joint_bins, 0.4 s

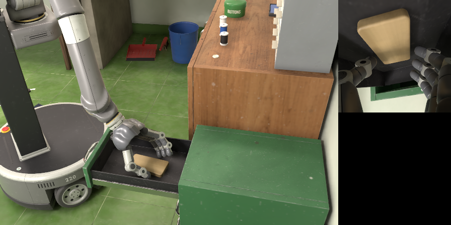R joints 81 66 -6 86 -61 -30 -20, 223 -730 32, 40 -52 -75, 89 41 19, 77, tips 0 -51 175, 30 49 178, 0 49 178, -30 49 178. Torso joints 577. Camera -132 -1508 859, 38 71 -59, 86 -50 -5

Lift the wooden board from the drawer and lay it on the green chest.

129 129 128 127 127 128 129 113 128 135 128 128 121 128 128 121 128 128 121 128 128
